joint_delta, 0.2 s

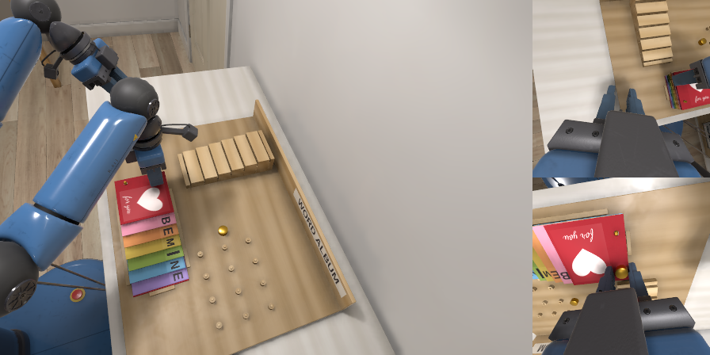R joints -47 27 80 0 -107 -137, 428 158 70, 0 0 -100, -6 100 0, 28. L joints 38 -8 131 30 -102 -47, 414 342 143, 54 -20 -82, -34 -94 0, 24. Torso joints 683. Base. Camera 444 -284 692, 30 49 -82, 93 -34 14

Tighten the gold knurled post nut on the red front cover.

R499498503497502230472 B500500500
